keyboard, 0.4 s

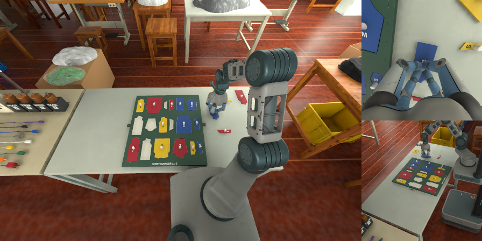R 210 694 552, 0 100 0, 89 0 -45, 8, tips 0 -12 157, 14 0 158, 0 16 158, -13 0 158. Base. Head -4 56. Camera 719, 0 83 56, 100 0 0

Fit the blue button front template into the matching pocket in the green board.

> r4 x8 thumb 0 7 -4 index -12 0 -8 middle 0 -11 -9 ring 12 0 -8
